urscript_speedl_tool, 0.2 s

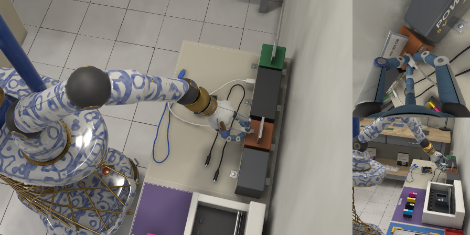R 163 1211 526, 71 69 -17, -67 73 13, 17, tips 0 -13 143, 17 5 144, -18 6 146. Base. Camera 1303, -3 90 43, 100 4 0

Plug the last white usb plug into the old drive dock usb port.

speedl(in_tool([0.000, 0.000, 0.000, 0.00, 0.00, 0.00]), a=5)
rq_move(225)
set_thumb([0.000, 0.007, 0.000])
set_index([0.004, 0.006, 0.002])
set_middle([0.005, -0.003, -0.002])
set_base([0.000, 0.000, 0.00])
